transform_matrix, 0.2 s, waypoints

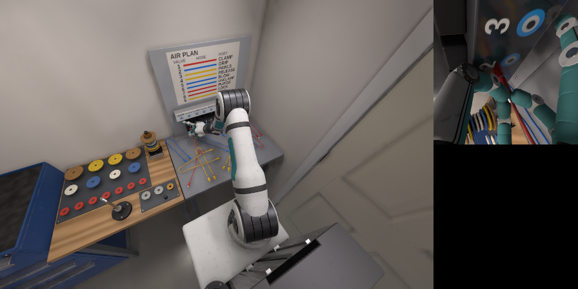R 764 -27 85, 73 47 -50, -68 52 -52, 7, tips 0 -6 127, 89 -29 145, 10 10 131, -10 10 132, -89 -29 144. Base. Camera 10 152 820, 57 -29 -77, -45 -89 0
matrix: -0.016 -0.681 0.732 0.764 -0.719 0.517 0.465 -0.027 -0.695 -0.519 -0.497 0.085; gripper: 0.007; thumb: 0.000 -0.006 0.127; index: 0.089 -0.029 0.145; middle: 0.010 0.010 0.131; ring: -0.010 0.010 0.132; little: -0.089 -0.029 0.144
base: 0.000 0.000 0.000

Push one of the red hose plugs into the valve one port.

matrix: -0.015 -0.675 0.737 0.773 -0.719 0.520 0.461 -0.028 -0.694 -0.523 -0.494 0.088; gripper: 0.000; index: 0.090 -0.029 0.145; middle: 0.004 0.006 0.127; ring: -0.003 0.004 0.127; little: -0.090 -0.029 0.145
